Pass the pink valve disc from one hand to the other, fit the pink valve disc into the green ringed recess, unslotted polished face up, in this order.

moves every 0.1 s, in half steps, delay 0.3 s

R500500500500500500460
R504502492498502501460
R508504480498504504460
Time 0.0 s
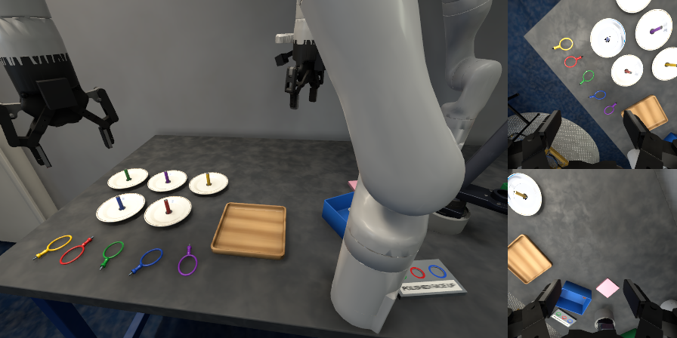C530 R534545413500600500570500572086e607440424 L423545343500600500570500572086e497440334

R515510458494510509500
R525518437492514513460
R528524425490516517460
R529526419489518520460
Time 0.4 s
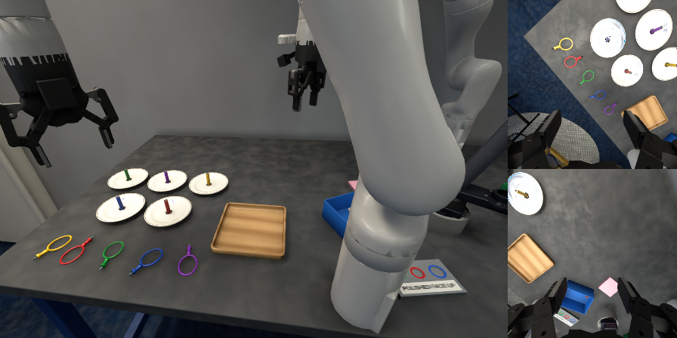C530 R535546410498600498572503570063e609439424 L423545344500600500570500572086e497440334

R530534424489520520461
R530538424488518518500
R530546426490518517500
R528548428490516517500
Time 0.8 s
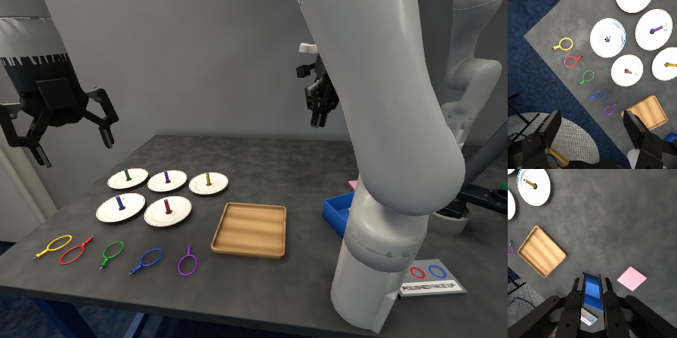C530 R541552393485599492579517559009e617435421 L423545344500600500570500572086e497440334

R528554432489516515500
R527558433491516516500
R526560436491516516500
R524558440490514514500
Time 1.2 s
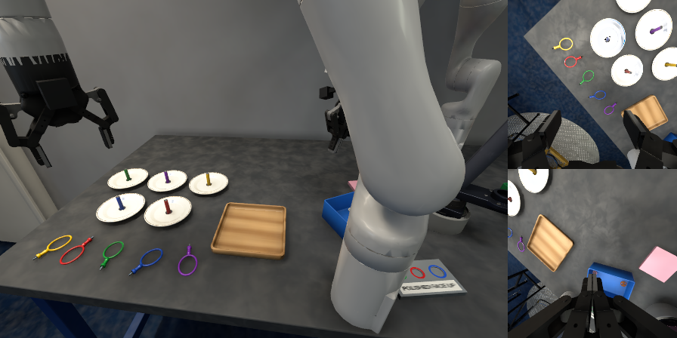C530 R547562377472595487583531546000e622434415 L423545344500600500570500572086e497440334

R519546453494510512500
R512532468496508508500
R506518484497504507500
R504508495
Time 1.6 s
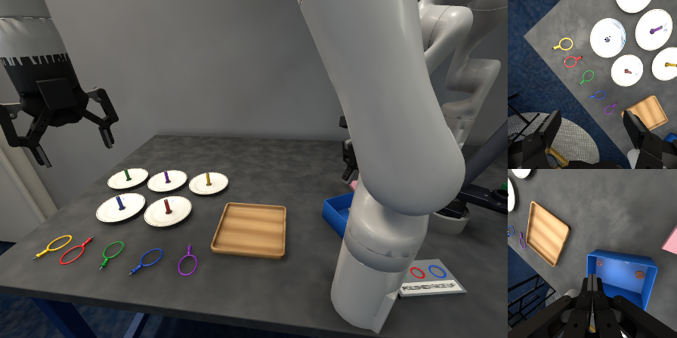C530 R553575363461591485584542534000e623437400 L423545344500600500570500572086e497440334

R501502497500500500500
hold
hold
R498508501
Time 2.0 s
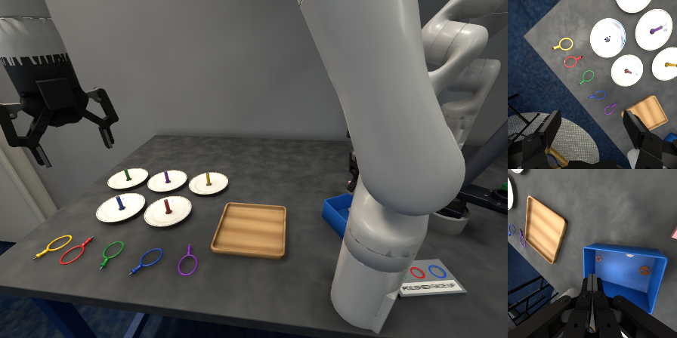C530 R554578360457589484584545531000e625440390 L423545343500600500570500572086e497440334

R496522501
R492542498
R484560494
R481564494
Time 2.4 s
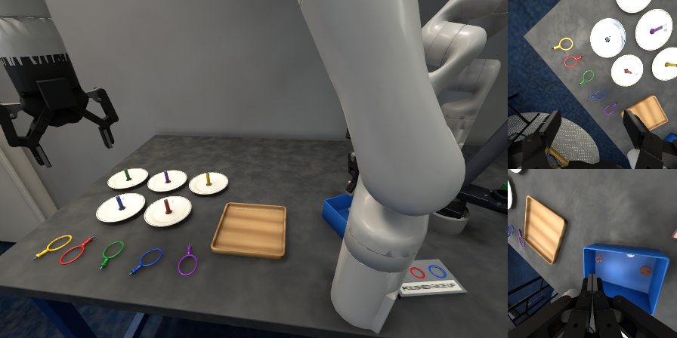C530 R554580360458589485584545531000e624440390 L423545343500600500570500572086e497440334

R479558495
R484546494
R491530497
R493516497
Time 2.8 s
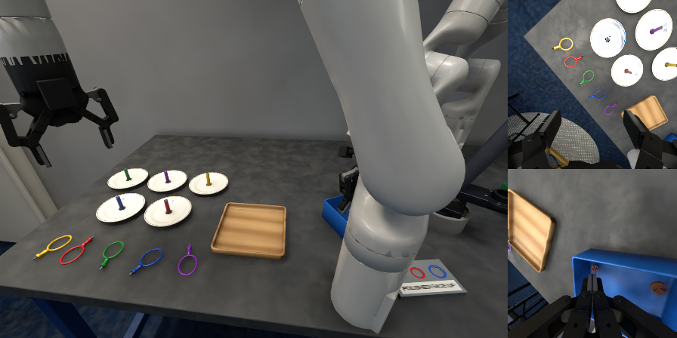C530 R550592359458589485584545531000e615448383 L423545344500600500570500572086e497440334

R499508498
R499504498
hold
hold
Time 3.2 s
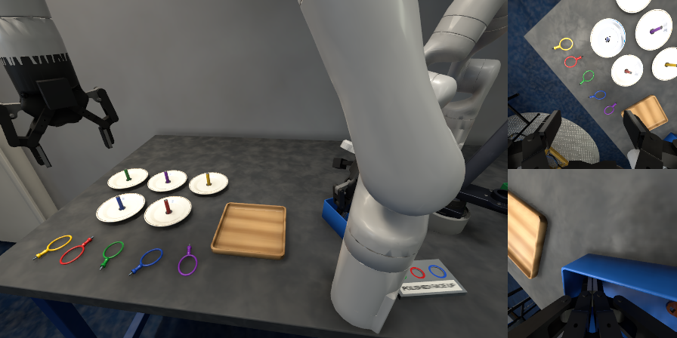C530 R548599358458589484584545531000e609454378 L423545344500600500570500572086e497440334

R503504501
R504504502502500496500
R507504503505500489500
R512506504506500481500
R516506506509500474500
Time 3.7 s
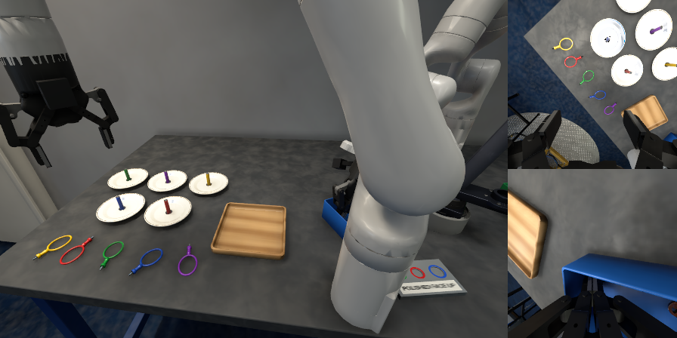C530 R548599358457589484584545531000e609454378 L423545344500600500570500572086e497440334

R518506509510500472500e470502530
R518506509510500472500e470508523
R517506508511500470500
R517508508512500468500
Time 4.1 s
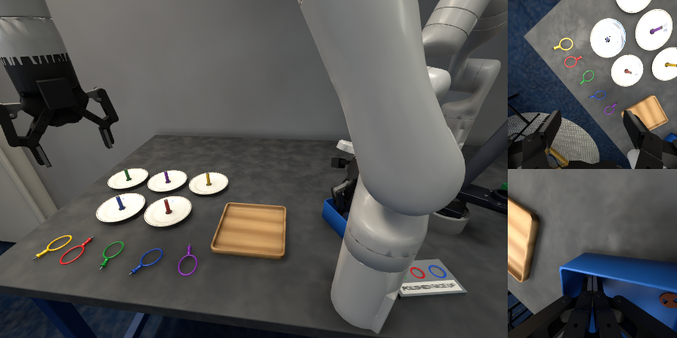C530 R549599358469594489588534532000e605453384 L423545344500600500570500572086e497440334

R520506508510500472500
R523506509507500478500
R522506507505500487500
R517506508
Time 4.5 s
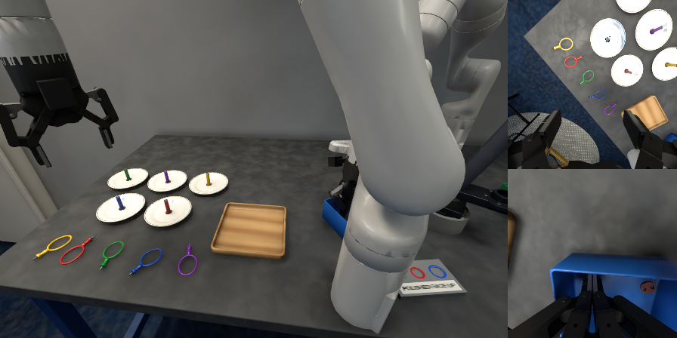C530 R552599360489599496593511534000e598455389 L423545344500600500570500572086e497440334

R513502505
R508496504501500497522
R503492501
R497490499
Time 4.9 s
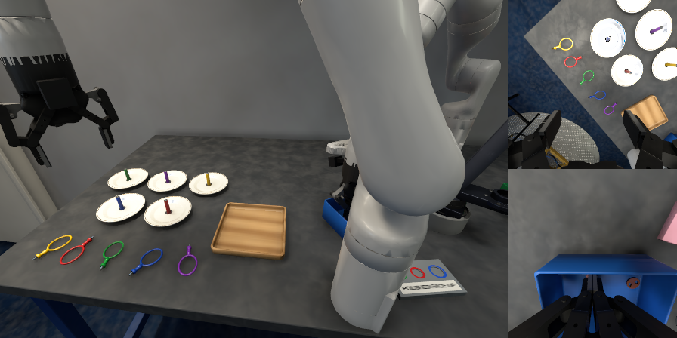C530 R556599361499600500594501534000e596456389 L423545344500600500570500572086e497440334

R499490498
R499492498
R499494498
hold
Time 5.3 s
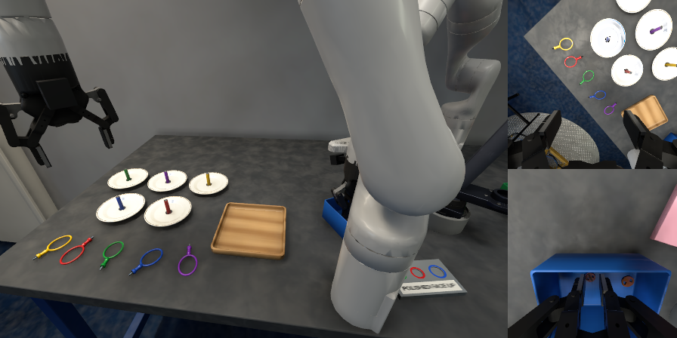C530 R557597361500600500594500534022e596456390 L423545344500600500570500572086e497440334

hold
hold
R498504501
R498510501
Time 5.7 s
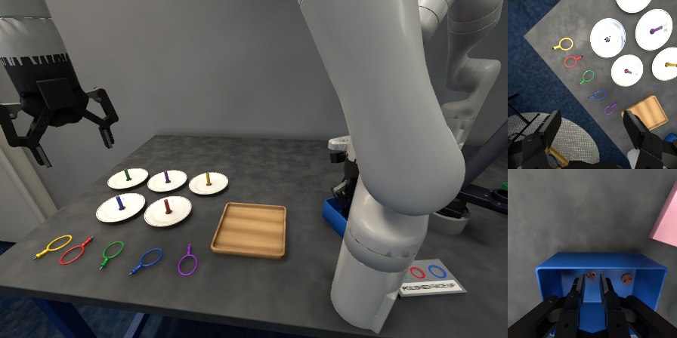C530 R557596361500600500594500534022e597455390 L423545344500600500570500572086e497440334

R498514501
R497512499
R499510498
R500506500
hold
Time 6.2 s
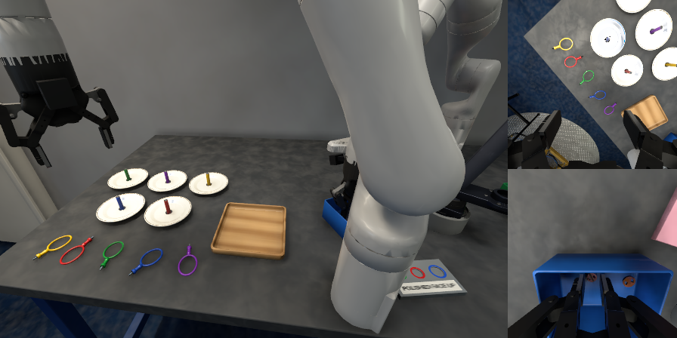C530 R557598361500600500594500534022e596456390 L423545344500600500570500572086e497440334

hold
R500502500500500500494
hold
hold
hold
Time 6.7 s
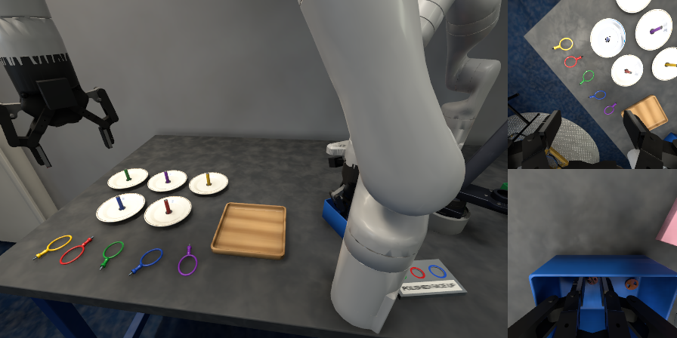C530 R556599361500600500594500534022e595457390 L423545344500600500570500572086e497440334

R500502500500500500494
hold
R500502500500500500494
hold
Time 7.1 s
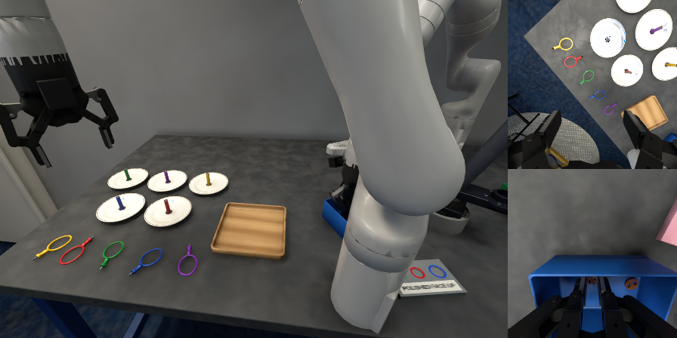C530 R556599361500600500594500534016e595457390 L423545344500600500570500572086e497440334

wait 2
R500496500 L507502503503504501463
R500488500 L515504504504512499460
R500468500 L524504510509520499460
R500452500 L535508515513526498460
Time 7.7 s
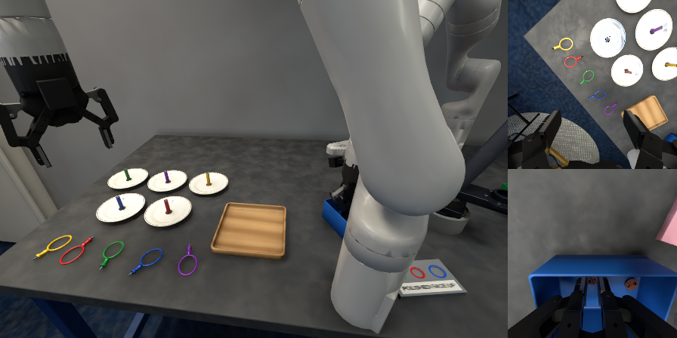C530 R556599361500600500594500534015e595457390 L423545344500600500570500572086e497440334

R496438501499500503500 L540508516516528499460
R492436503497500507500 L543510517518530498472
R485444506494500512500 L543508517518532498500
R479458512491498518500 L543510517516532499500
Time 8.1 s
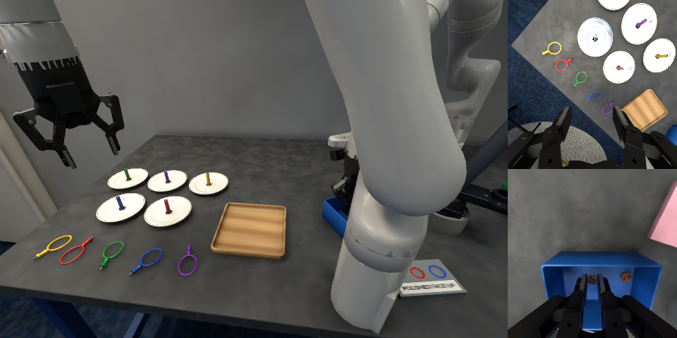C530 R556593361500600500594500534015e598453392 L429546346501600507579495561050e500438331

R471468515488496525500 L541508518516532499500
R469470512488496528500 L543508517518532498500
R469474514488498528500 L543510517518532498500
R469474514486498529500 L543510517516532499500
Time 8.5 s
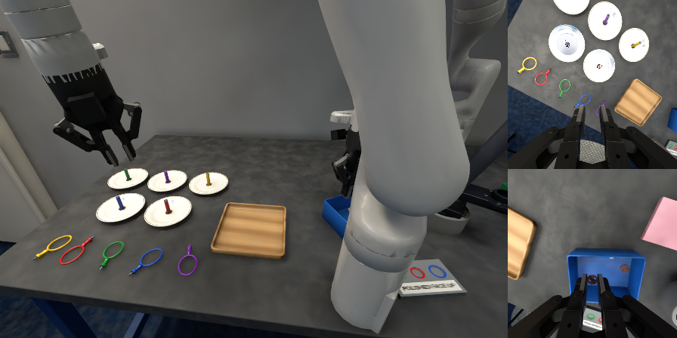C530 R553581363491599495593510535015e606445399 L438548350506598518591487538022e504435325

R470476516488498528500 L544510518515532497500
R470476513488496528500 L543508517517530496500
R470478513488496528500 L545510515517532496500
R470478513485498527500 L542510515518532498500
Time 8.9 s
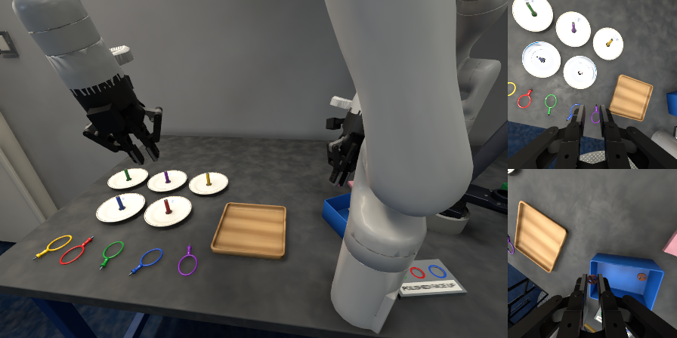C530 R545574366468593484587536534015e615439406 L449551354514595529598483509022e504434320

R470480513485498527500 L543510517518530498500
R471482515488498528500 L542508515515530497500
R473484514489498527500e482506512 L542508515515530497500
R473488514488498525500e471510515 L537508516515528497500
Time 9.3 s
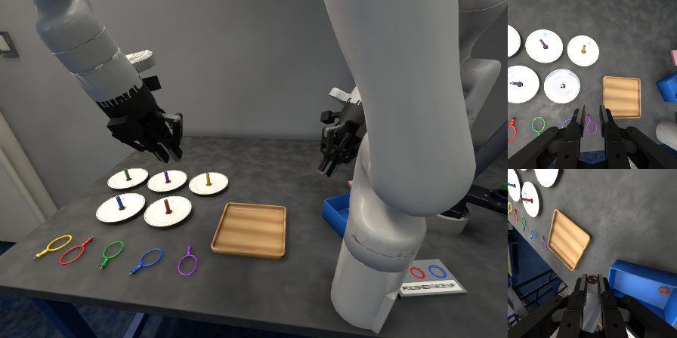C530 R539570369452584475578554532015e616437410 L458553357523591536597481485022e503435318

R475490513487496523500e462516516 L536508514513526498500
R475490510489496522500e455520519 L538510513513526498500
R474490511490498524500e445526523 L539510514515528497500
R475492513488498525500e438534526 L538508513515528497500
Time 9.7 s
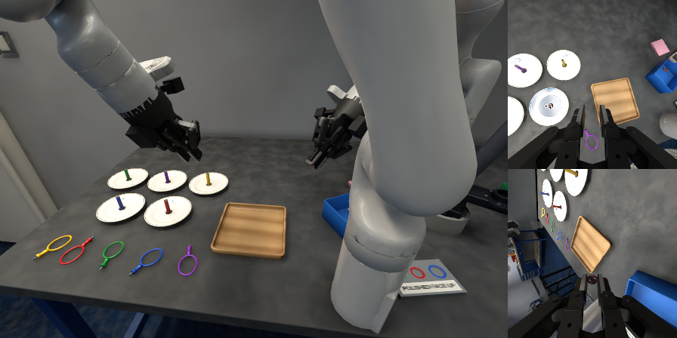C530 R533566372436570467564571527015e613438413 L467554361533586540591483461022e500436317

R475492513488496525500e431542530 L535506512513526498500
R475494510488496525500e426548534 L535508512513526498500
R474496511487498523500e422558539 L538508513513528498500
R474496511488498525500e418568547 L539508514515528497500
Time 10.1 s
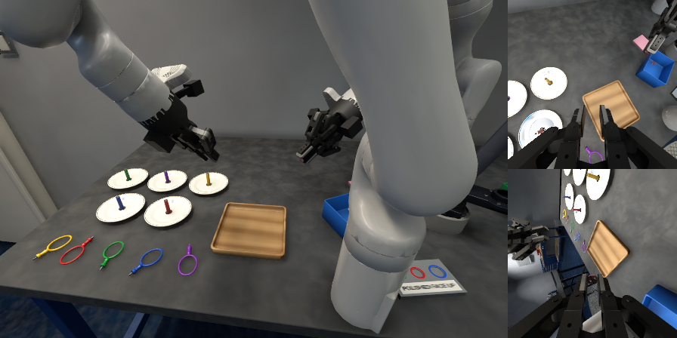C530 R527563375425552460548585521015e598446420 L476557364544580540578488439022e495438316

R470496513486496526500e415578553 L542508515515528497500
R470496513485496527500e417588549 L546508517513526498500
R469496514486496529500e423594543 L549506522512522499500
R470498513486496529500 L551504525507514500500
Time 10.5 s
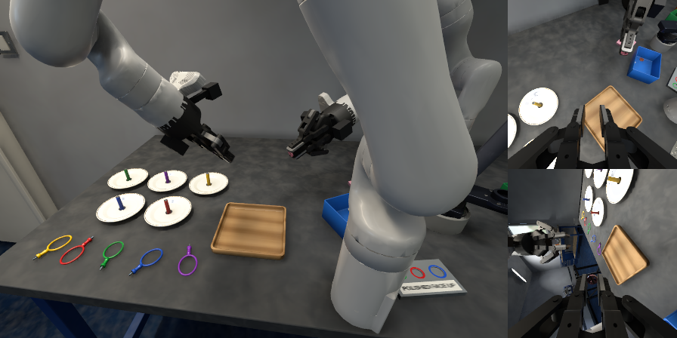C530 R521561377418534454531594515015e582459429 L485558367554575538563494422022e490441317

R473500514486498526500 L555502530
R478502510489498522500 L546500529
R483502507492498517500 L532498519
R489502505495498511500 L520498511
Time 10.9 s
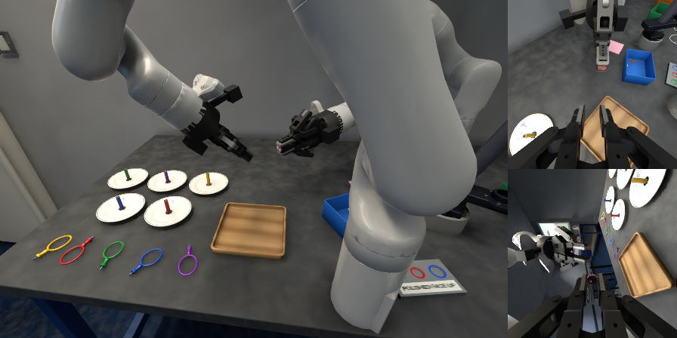C530 R515560381414512450511599505015e568477437 L496560373560572535551500414022e491441320

hold
hold
hold
hold
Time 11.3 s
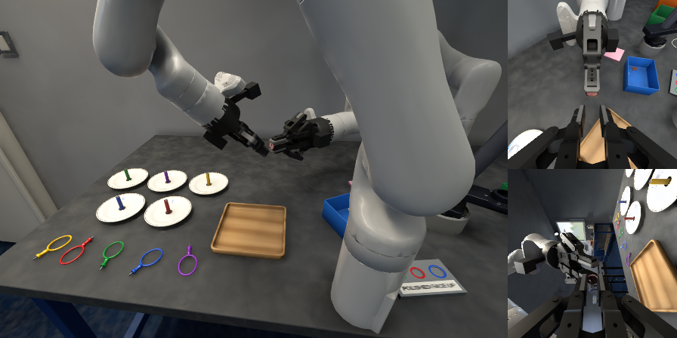C530 R512560382414500449500600500015e564484439 L502560377559572535551500414022e494439321

hold
L505500504
L510500508
L514498510
L513498508
L510500508
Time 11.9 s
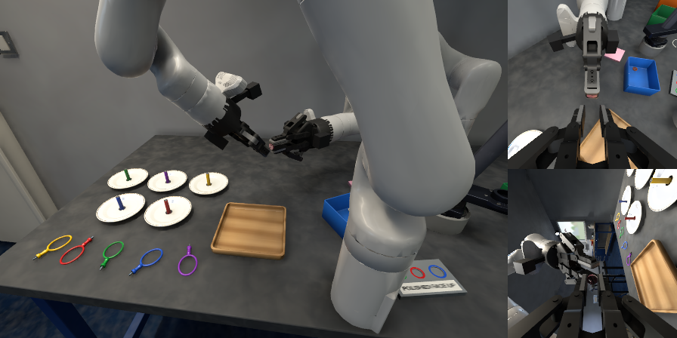C530 R512560382414500449500600500015e564485439 L503560377559572536552500414022e494439321

L506500505
hold
hold
hold
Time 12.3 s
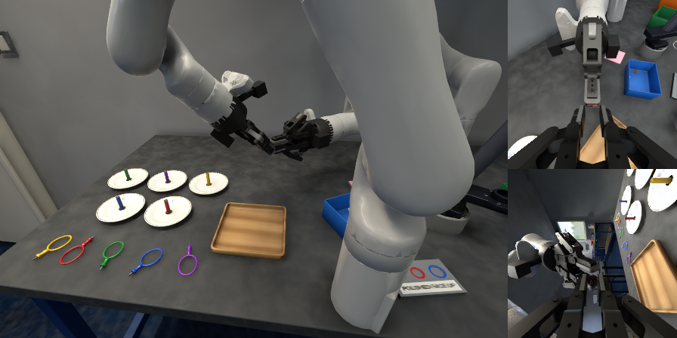C530 R512560382414500449500600500015e564485439 L506560379559572535551500414022e495439322

L500500500500500500494
hold
hold
hold
L500500500500500500494
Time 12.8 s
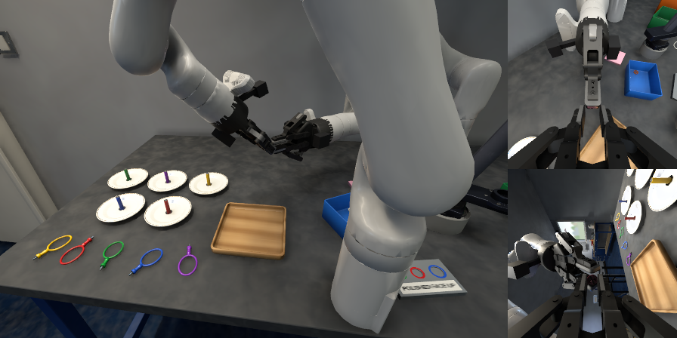C530 R512560382414500449500600500015e564485439 L506559379559572536551500414022e495439322

hold
L500500500500500500494
hold
hold
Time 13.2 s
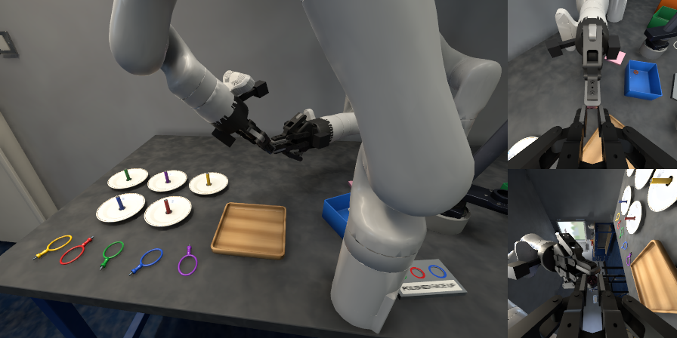C530 R512560382414500449500600500015e564485439 L506559379559572535551500414015e495439322

R500500500500500500515
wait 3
R503500501 L498500497
R508500504 L494500495
R515500511 L483500490
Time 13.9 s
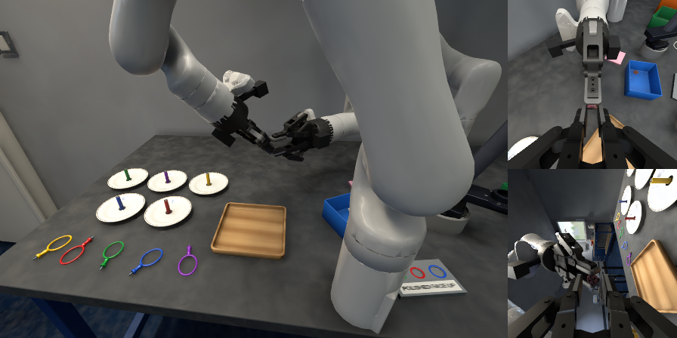C530 R512560382414500449500600500030e564485439 L506559379559572535551500414015e495439322

R525500522 L476502483498502501500
R533502531 L477504477492506506500
R537502540 L491506472485510510500
R539500539 L506508477480512516500
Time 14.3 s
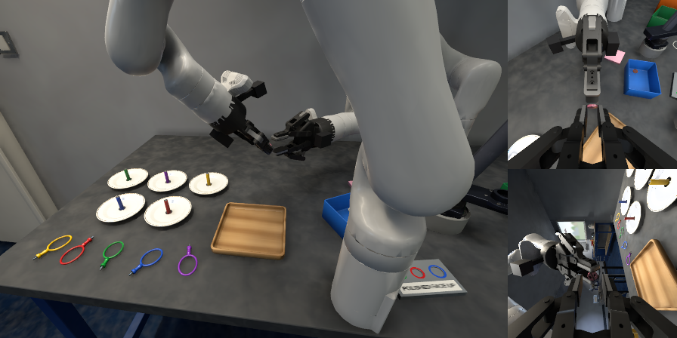C530 R514560384414500449500600500030e564485441 L504559377559572535551500414015e494439321

R533498533e500516539 L520510479475514520500
R520500522e502516542 L530512480471518522500
R511500512e503512537 L532512480471518522500
Re503508522 L536512478473516524500
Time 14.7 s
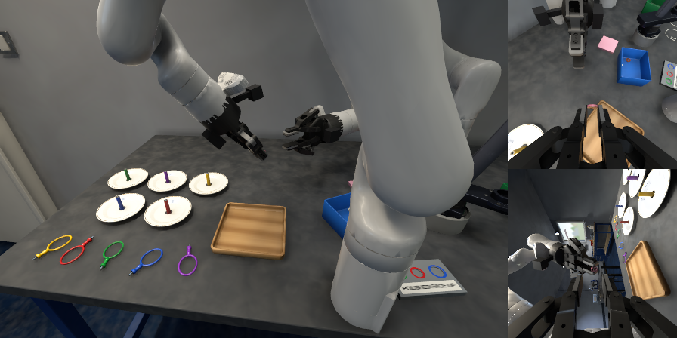C530 R522560391414501449500600500030e564487446 L502561372556579525546495412015e498437323

L540512477474514525500
L543512478475514524500
L543512478475514524500
L546514478478512525500
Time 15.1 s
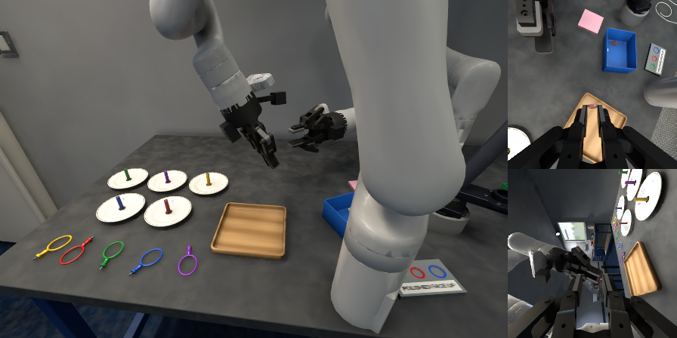C530 R525560394414500449500600500030e564489453 L509564368543590500537483409015e510433328

R500500500 L547514477483512524500
L547514477484512523500e550496519
L547514477487510523500
L547514477491510523500
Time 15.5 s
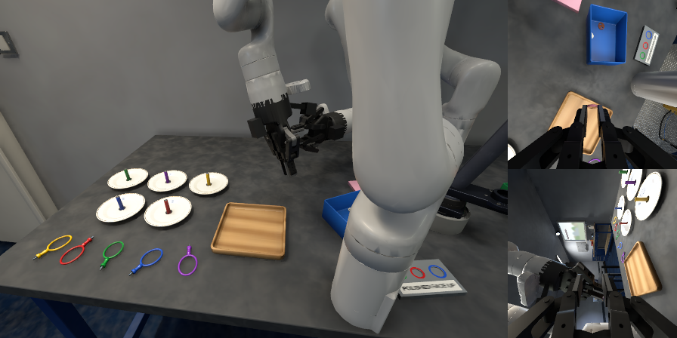C530 R525560394414500449500600500030e564489454 L519567363525595480532472410015e520431332

L549512479493510522500
L549512479495510521500
L548514474495510518500
L550516473500510517500
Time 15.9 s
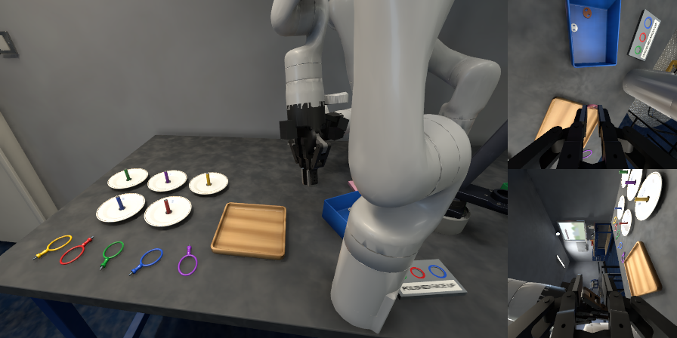C530 R525560394414500449500600500030e564489454 L529570357506595469530469410015e530431336

L550516473500510517500
L548516472501510516500
L549516469503510515500
L548516467503512515500
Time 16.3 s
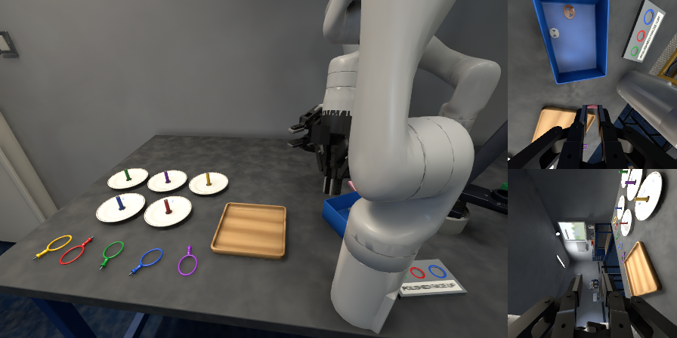C530 R525560394414500449500600500030e564489454 L540573352489594467528471409015e538431340

L544516462506510515500
L543516461507508514500
L542514459508508512500
L536514461507506510500
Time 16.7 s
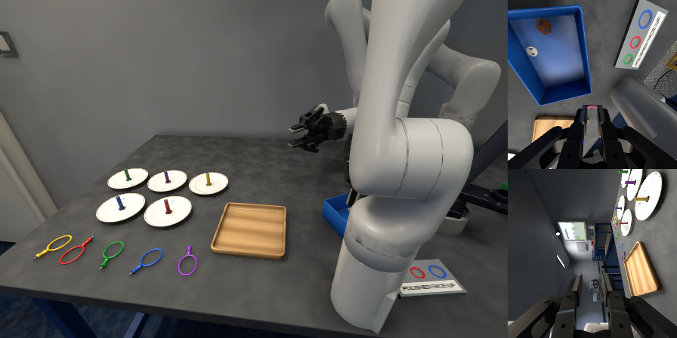C530 R525560394414500449500600500030e564489454 L553578344472591470523476406015e552433346

L526512467507504507500
L520508472506500505500
L520508472508500504500e539504483
L518510473508502504500e548504472
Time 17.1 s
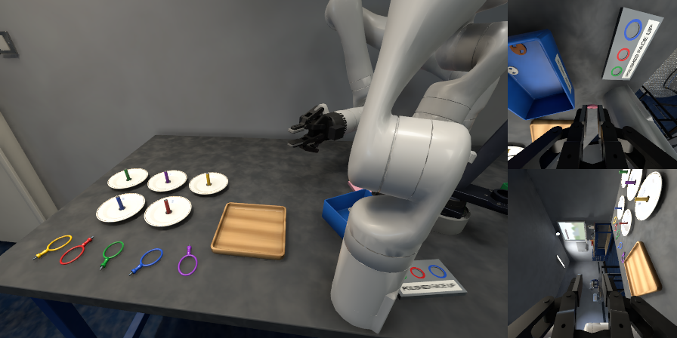C530 R525560394414500449500600500030e564489454 L560580336463590477520484403015e562435347

L518508473506502505500e555504457
L518510473506500505500e560504442
L518518473508498504500e562508435
L515522473509498503500e560512435
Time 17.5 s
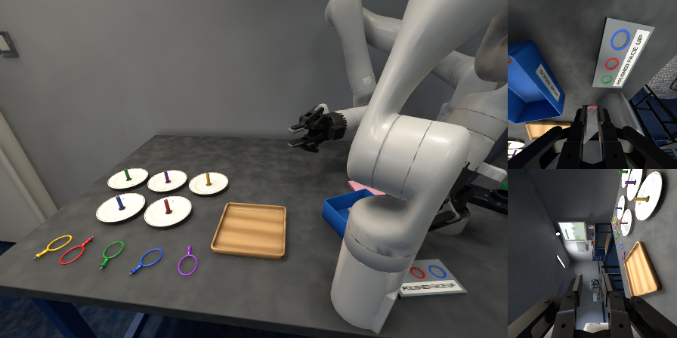C530 R525560394414500449500600500030e564489454 L565583330458589483519491402015e573437343

L511522478508500502500e553514439
L505520487506500501500e538514464
L500516493e526512489
L501508497
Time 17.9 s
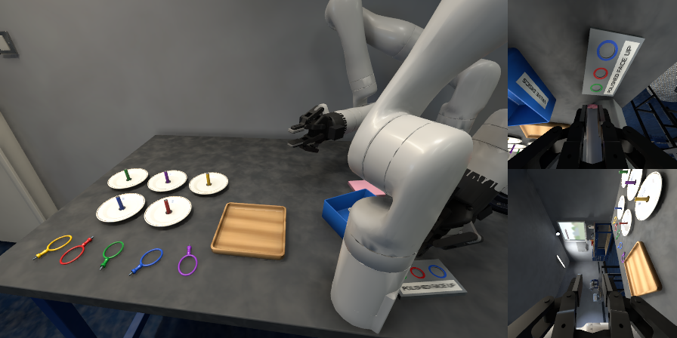C530 R525560394414500449500600500030e564489454 L569587323455589489521498402015e590440326

hold
hold
L496508501
L492516498e521512495
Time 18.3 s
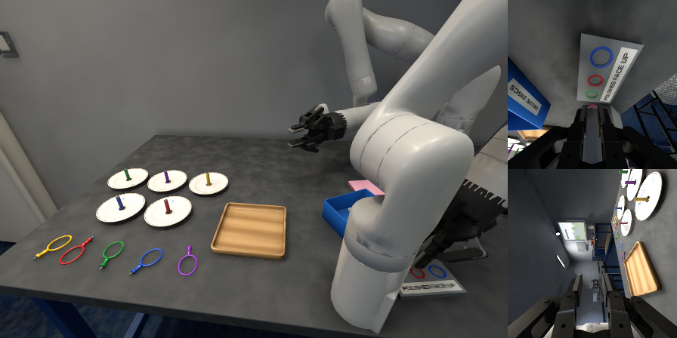C530 R525560394414500449500600500030e564489454 L569590322454589491521500402015e593441325

L486520497e529516490
L486522497e532518490
L490520500e529518492
L493514500e522514492
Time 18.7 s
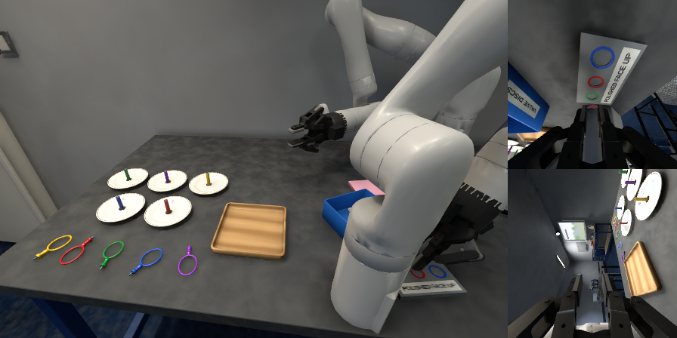C530 R525560394414500449500600500030e564489454 L568592322455589490521500402015e596443325

L497510499e513508494
L499506498e510506493
Le506504491
L500502500
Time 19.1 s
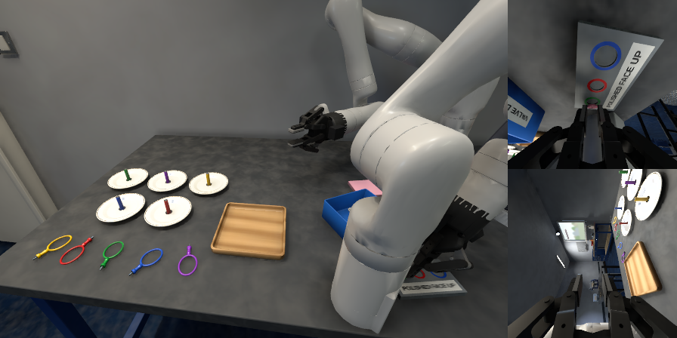C530 R525560394414500449500600500030e564489454 L566596322455589490521500402015e603447323

hold
hold
hold
Le502500492
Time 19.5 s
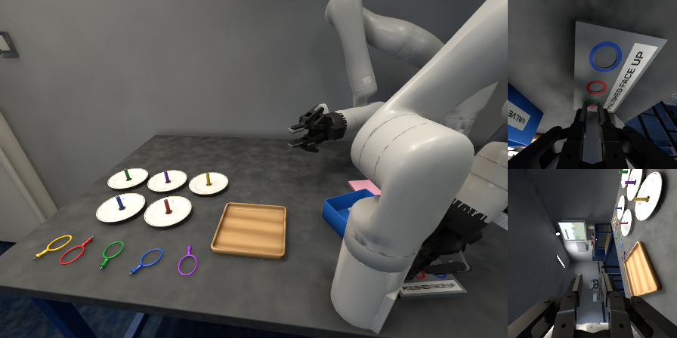C530 R525560394414500449500600500030e564489454 L566597321455589490521500402015e604448322

L498500501500500500510
L498500501500500500507
hold
hold
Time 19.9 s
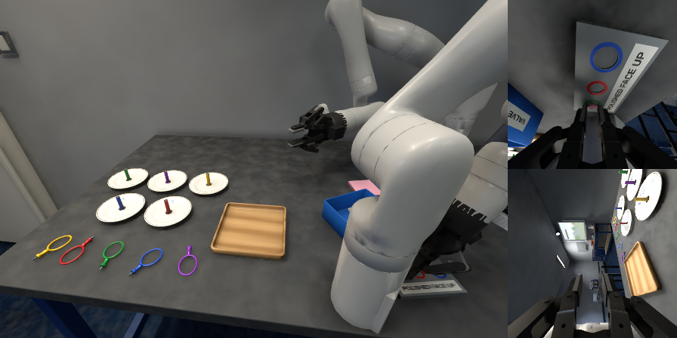C530 R525560394414500449500600500030e564489454 L566597322455589490521500402015e604448321

hold
L500496500e497496488
L500488500e488490479
L503470501e467474469
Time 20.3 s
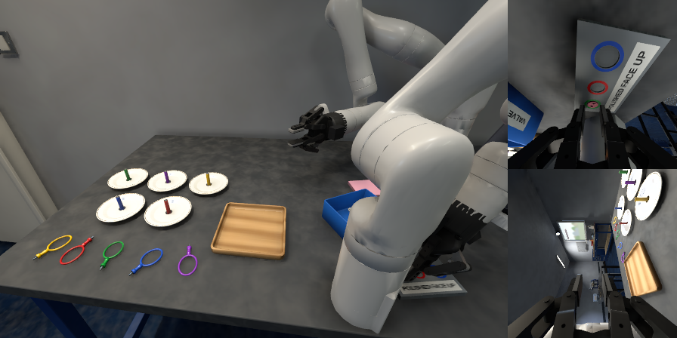C530 R525560394414500449500600500030e564489454 L565597322455589490521500402022e604448321

L508452502e445462458
L512436504e425454454
L512430504
L508442502
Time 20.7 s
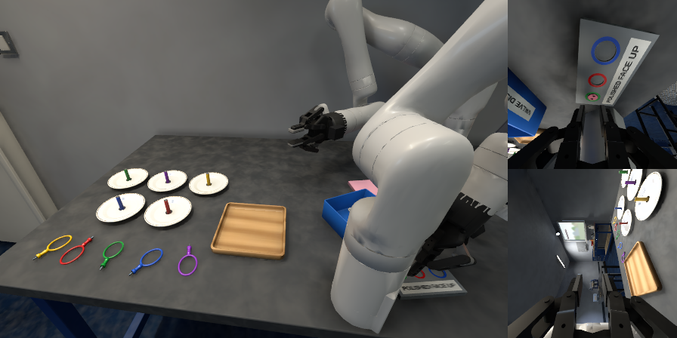C530 R525560394414500449500600500030e564489454 L566590322455589490521500402022e597442314

L506462501
L503482501
hold
hold
